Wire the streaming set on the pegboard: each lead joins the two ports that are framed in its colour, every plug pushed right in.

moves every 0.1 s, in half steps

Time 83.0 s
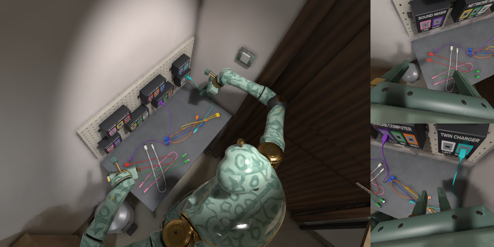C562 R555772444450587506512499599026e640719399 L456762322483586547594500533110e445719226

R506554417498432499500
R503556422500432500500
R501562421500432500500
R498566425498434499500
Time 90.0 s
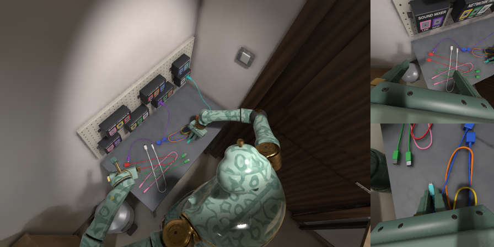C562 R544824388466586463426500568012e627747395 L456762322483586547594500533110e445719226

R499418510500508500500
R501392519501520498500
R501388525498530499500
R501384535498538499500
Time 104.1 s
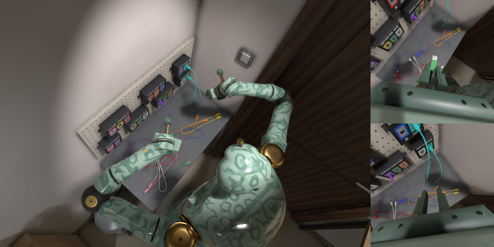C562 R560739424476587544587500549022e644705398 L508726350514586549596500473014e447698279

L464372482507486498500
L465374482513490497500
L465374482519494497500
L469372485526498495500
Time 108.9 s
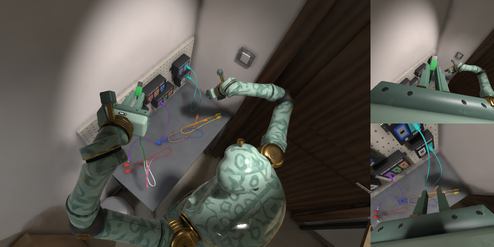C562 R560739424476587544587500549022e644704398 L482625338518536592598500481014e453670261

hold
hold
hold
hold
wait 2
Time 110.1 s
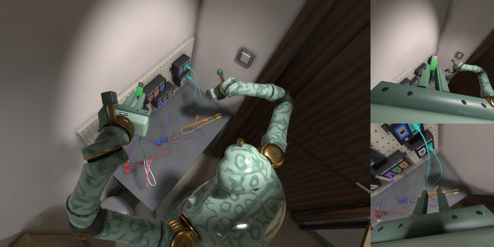C562 R560739423476587544587500549022e644704398 L483629339518537591598500481014e452671261

L525606536482498504500
L526616534476498504500e487532517
L522624525470498504500
L516628517467496506500
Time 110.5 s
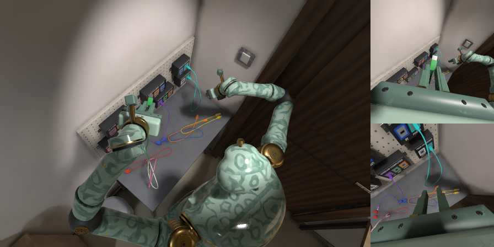C562 R560739424476587544587500549022e644704398 L489654347514552584599500483014e448679264

L511628511465492505500
L514628510465490505500
L525620521466482503500
L537610533470470502500
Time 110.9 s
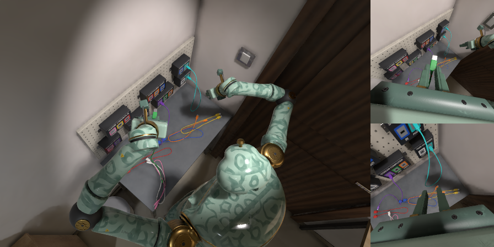C562 R560739423476587544587500549022e644704398 L492682350506572569600499493014e448681268

L550598545475462501500
L559588551480456499500e552464585
Re502494499 L561582556484454498500e564468594
L557582557486454496500
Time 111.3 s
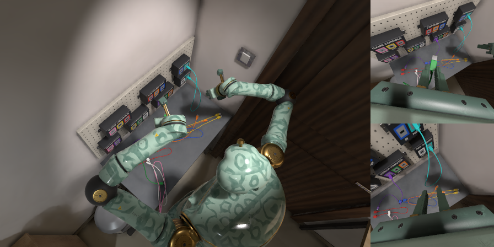C562 R560739424476587544587500549022e644704398 L504703362486583554597500524014e459673285

L546592552489454495500
L527600547493456496500
L492604535497464497500
L465608524501470498500e495554532
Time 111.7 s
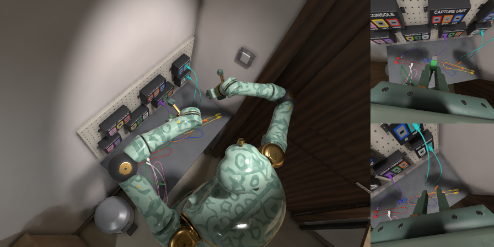C562 R560739424476587544587500549022e644704398 L510722371473587542586501552014e471674301

L448608517502474499500
L442608513501478498500
L441604513501478498500
L440604515501478498500
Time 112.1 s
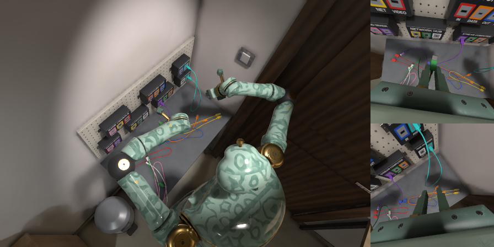C562 R560739424476587544587500549022e644704398 L497749376466587536573500569014e467688304

L436594522502480501500
L432580529502482501500
L434556536500488500500
L442530536500494500500
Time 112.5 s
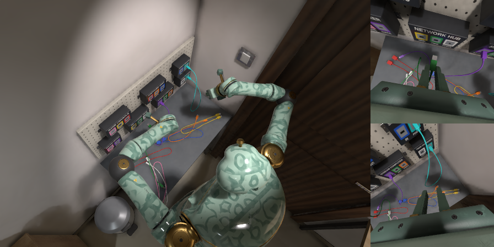C562 R560739424476587544587500549022e644704398 L483767382461587531563501578014e465701307

L467510522
L490500508
hold
hold
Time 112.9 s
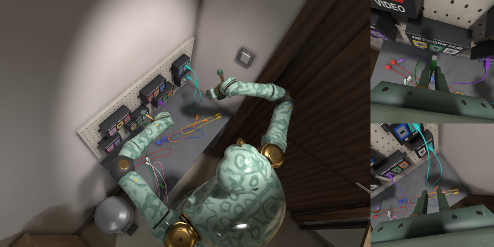C562 R560739424476587544587500549022e644704398 L478769385461587531562500578014e465703307

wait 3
L501496498
hold
L500498500
hold
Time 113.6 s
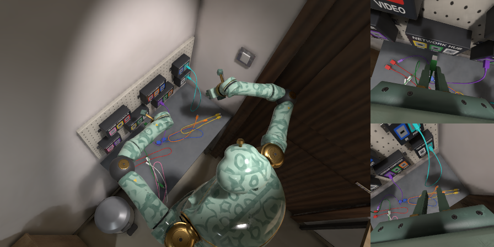C562 R560739424476587544587500549022e644704398 L478768385461587531562500578014e465703307

hold
L493518504
L485536510
L482532512
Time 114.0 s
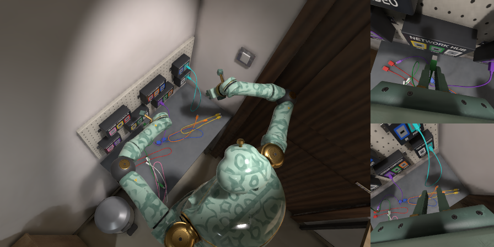C562 R560739424476587544587500549022e644704398 L476773386461587530562501578014e465706307

L482518512
L485508510
L489500509
L492498508
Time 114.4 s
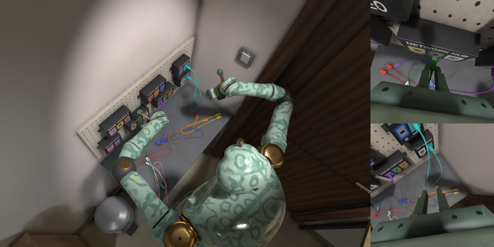C562 R560739424476587544587500549022e644704398 L473775389461587531562501578014e466709308

L492500506
L493500504
L493498502
L493498504
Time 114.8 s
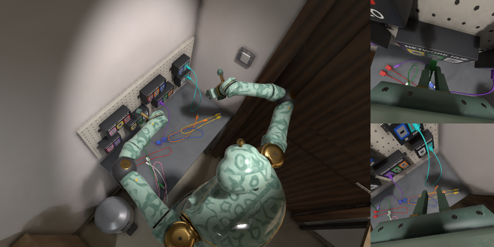C562 R560739423476587544587500549022e644704398 L472775390461587531562500578014e466710308

L490500506
L490500506
L490500506
L490500506
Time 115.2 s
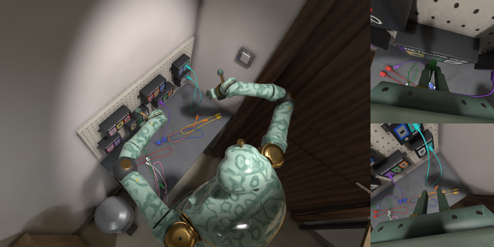C562 R560739423476587544587500549022e644704398 L471775390461587530562501578014e466710308

hold
hold
L488500507
L485502510
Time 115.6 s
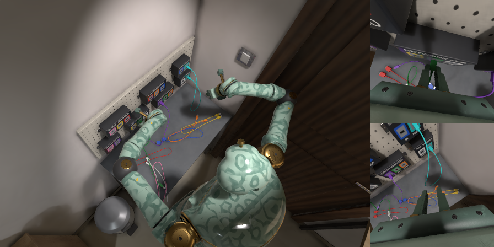C562 R560739423476587544587500549022e644704398 L471775391461587530562500578014e466710308

L484502512
L482504512501500502500
L482504512505500505500
L482506512508500508500
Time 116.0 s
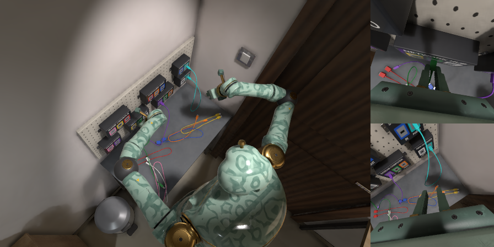C562 R560739423476586544587500549022e644704398 L470775391460587531562500578014e467711309

L482504512505500505500
L482502512502500501500
hold
L482504512501500502500
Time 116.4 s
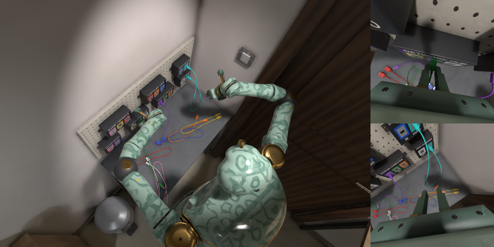C562 R560739423476586544587500549022e644704398 L470775391461587531562500578014e467711309

hold
hold
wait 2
L482506514512498509500
L482508514517496513500
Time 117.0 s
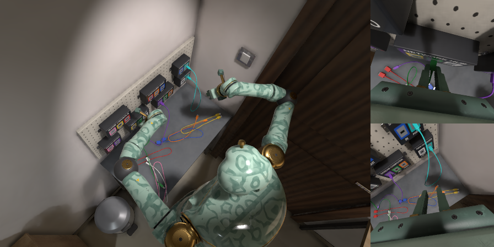C562 R560739423476586544587500549022e644704398 L470775391459586532562500579014e467711309

L480504513498500501500
L480498511478506488500
L480502511493504496500
L482506512512498509500
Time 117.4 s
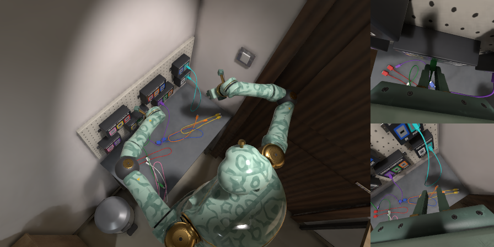C562 R560739423476586544587500549022e644704398 L470775391463589527563502578014e468711309

L482506512514498510500
hold
hold
L482502512501500502500
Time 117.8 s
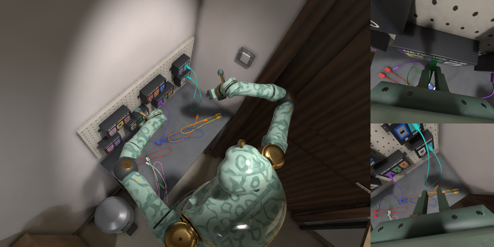C562 R560739423476586544587500549022e644704398 L470775391460586531562501578014e467711309

hold
L480506511510502517500
L480510511514502525500
L480502513499498496500
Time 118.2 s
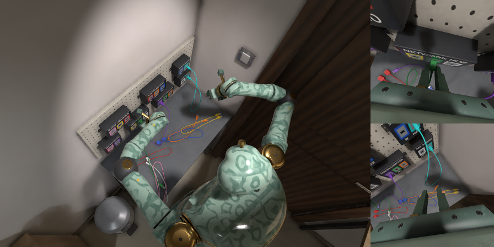C562 R560739423476586544587500549022e644704398 L470775391455582535563502578014e467711309

L482496512484494467500
L482502512494496484500e503496503
L482506512512500518500
L482506512513502522500
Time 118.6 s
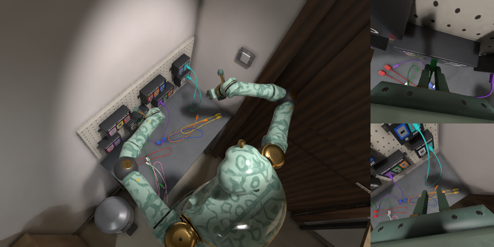C562 R560739423476586544587500549022e644704398 L470775391462587530562500579014e467710309

hold
hold
hold
L490502506
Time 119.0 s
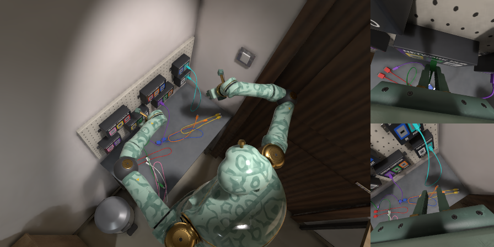C562 R560739423476586544587500549022e644704398 L470775391460586532562500578014e467710309

L496500501503500505510
L496500499
hold
hold
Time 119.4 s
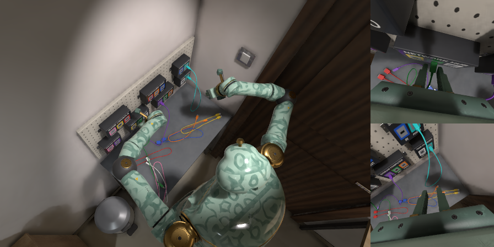C562 R560739424476587544587500549022e644704398 L469775391459585532562500578024e466709309

L505494497
L513478491
L524462482
L542458462499502498500
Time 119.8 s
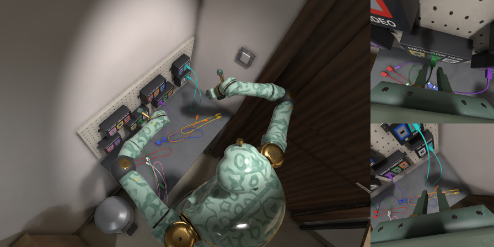C562 R560739424476587544587500549022e644704398 L474770388458585533562500578024e466706308

L558464445495504495500
L568480432495510495500
L571498422499516498503
L565524414498522499500
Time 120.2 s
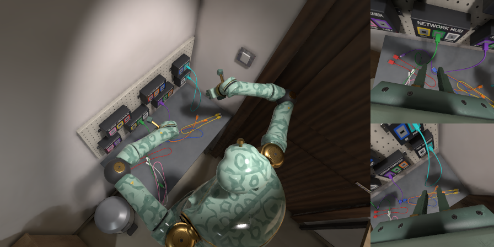C562 R560739424476587544587500549022e644704398 L488767373464586536570500572027e462699303

L555546413498524499500
L545566417498526499500
L538578423499528498500
L529584431499526498500
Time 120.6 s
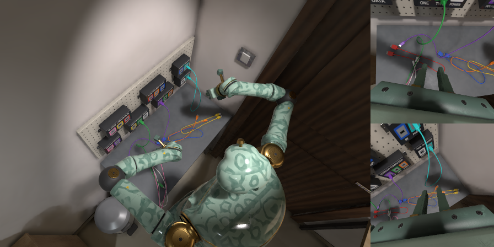C562 R560739424476587544587500549022e644704398 L498782356472587542583500556027e457706298

L524588436500526500500
L519590445500524500500
L516586455500518500500e493564479
L511578466500512500500e500554485
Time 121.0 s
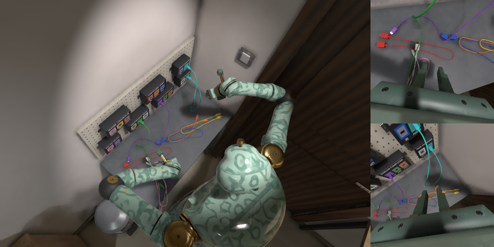C562 R560739423476587544587500549022e644704398 L501799346478586545590500543027e454721293

L506566479501508498500e503544488
L503536490e502524494
L501510496e501508498
L501500498
hold
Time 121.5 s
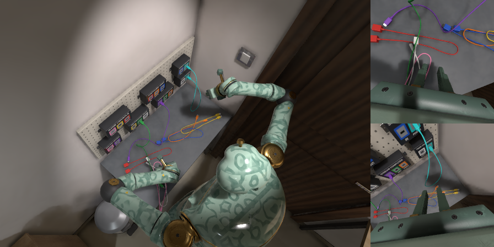C562 R560739424476587544587500549022e644704398 L502808343480586546592499540027e454727291

L498504501
L493524511
L489546516
L490544514
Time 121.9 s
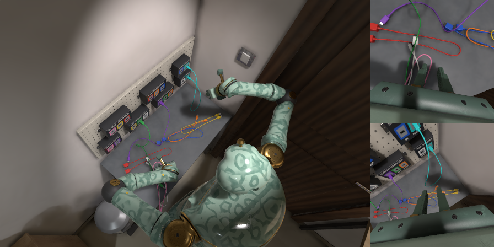C562 R560739423476587544587500549022e644704398 L501814345480586546592500540027e455731291

L493532511
L496526505
L498526501
L500524500e507510504
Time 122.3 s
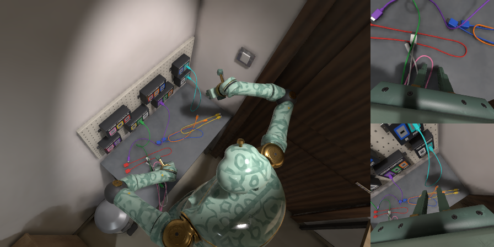C562 R560739424476587544587500549022e644704398 L499821346480587546592500540027e457735291

L501518498
L501510498
L501508498
hold
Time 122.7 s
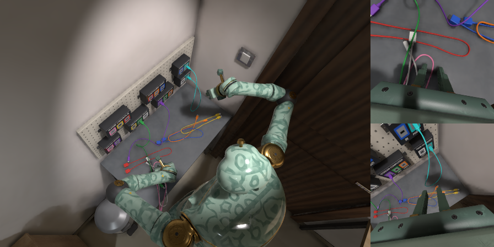C562 R560739423476587544587500549022e644704398 L499823346480586547592500540027e458736291

L501508498498500499473
hold
hold
hold
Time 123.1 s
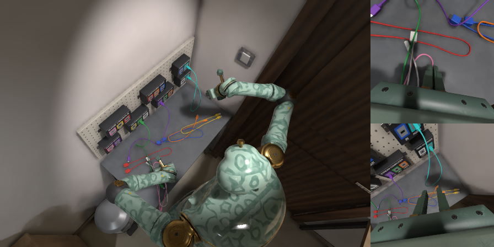C562 R560739423476587544587500549022e644704398 L499823346479586546592500540002e458736291

hold
hold
hold
L520494524501524498500e501496504
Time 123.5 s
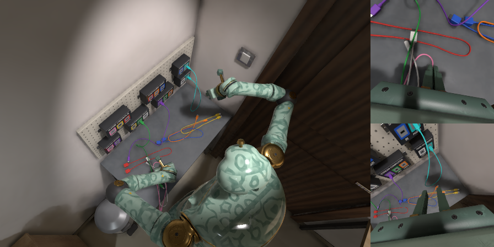C562 R560739423476587544587500549022e644704398 L499823346479586546592500540002e458736291

L539482546501550498500e501484511
L547470556500560500500
L554466554500558500500
L559468549501552498500
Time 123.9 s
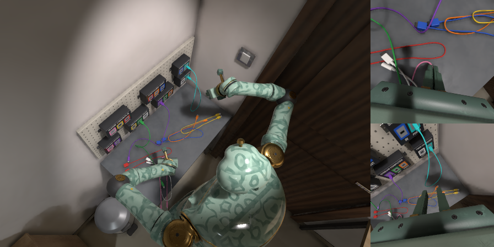C562 R560739424476587544587500549022e644704398 L509818357499587550600500501002e459729297

L565470545501548498500
L566474541500542500500e538456552
L566474539500540500500e547454556
L569474537500538500500e552454553
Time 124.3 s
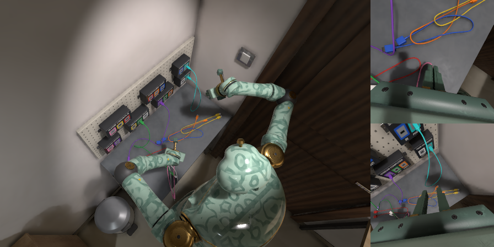C562 R560739423476587544587500549022e644704398 L523812367516587547595500467002e468720308

L569476537500536500500e552468545
L567478537500530500500e548482536
L569478537501522498500e547496532
L571480538502518501500e546508527
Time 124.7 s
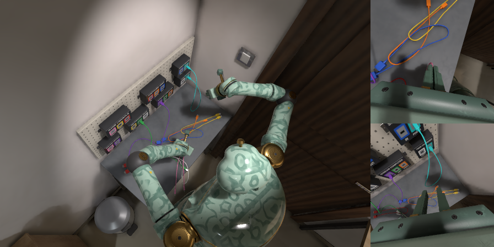C562 R560739423476587544587500549022e644704398 L539807375527587542585500447002e479715317

L569486535502518501500e540524519
L567502529500518500500e534546511
L559520520501516498500e530566504
L534544503502510499500e519572493
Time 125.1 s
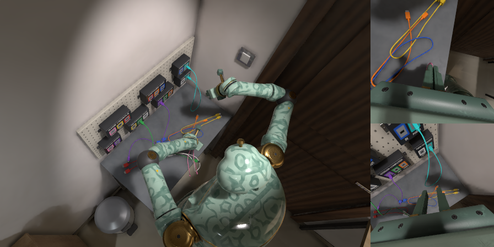C562 R560739424476587544587500549022e644704398 L553808382532587538577500436002e487724320

L511560489e509564488
L501558482
L496548484500500500500
L498532491
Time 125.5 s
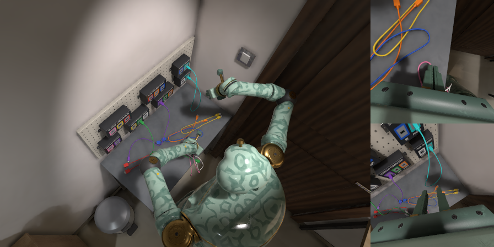C562 R560739424476587544587500549022e644704398 L554820379533586538576500435002e489735318

L499518498500500500528e502522492
Le500516494
hold
hold
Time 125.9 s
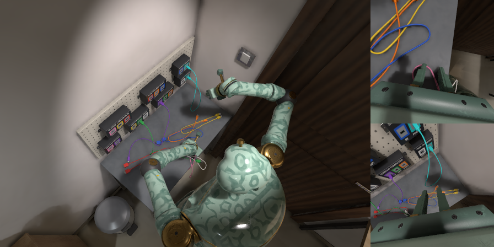C562 R560739424476587544587500549022e644704398 L554823379533586538576500435030e489738317

L501496498
L501474498
L500450500
L500438500
